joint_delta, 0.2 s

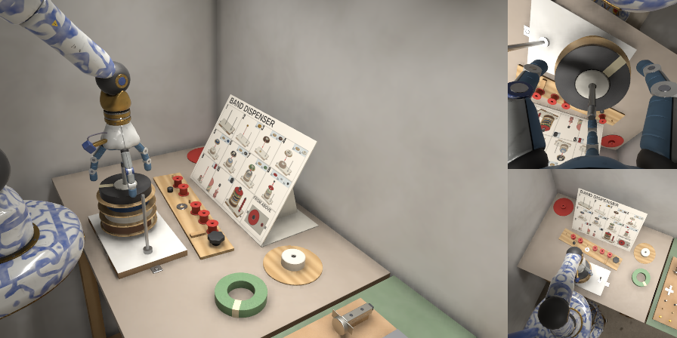R joints 0 3 14 134 -2 44 -70, 354 68 157, 0 -1 -100, 9 100 -1, 140, tips 0 -78 146, 67 39 146, -68 39 146. Torso joints 582. Base. Camera 100 -883 676, 50 74 -46, 84 -54 4

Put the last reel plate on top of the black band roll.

R503459498468515572484496t500504500i497498500m503498500 B500500500
